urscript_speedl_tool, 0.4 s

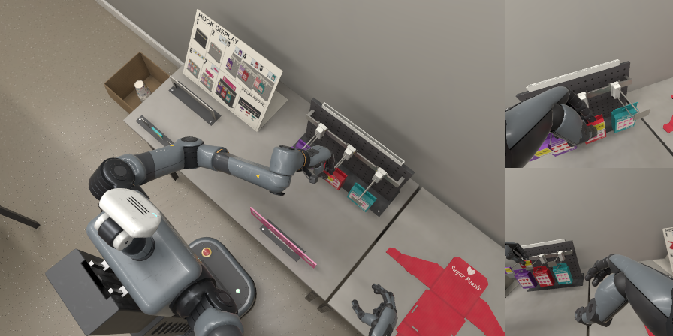R 259 1283 73, -34 67 66, 85 -7 52, 53, tips 16 12 124, 27 82 125, 6 82 125, -13 40 66. L 172 1293 446, 31 91 -27, -63 -2 -78, 2, tips 17 -36 124, 24 -55 125, 6 -56 124, -14 -43 56. Base. Camera 1584, -5 94 34, 100 5 0

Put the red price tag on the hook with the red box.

speedl(in_tool([0.000, 0.000, 0.000, 0.00, 0.00, 0.00]), a=5) # right
rq_move(113) # right
set_thumb([0.000, 0.000, 0.000]) # right
set_index([0.000, 0.000, 0.000]) # right
set_middle([0.000, 0.000, 0.000]) # right
set_ring([0.000, 0.000, 0.000]) # right
speedl(in_tool([-0.016, -0.004, 0.039, 0.00, 0.00, 0.00]), a=5) # left
rq_move(255) # left
set_thumb([0.000, 0.000, 0.000]) # left
set_index([0.000, 0.000, 0.000]) # left
set_middle([0.000, 0.000, 0.000]) # left
set_ring([0.000, 0.000, 0.000]) # left
set_base([0.000, 0.000, 0.000])
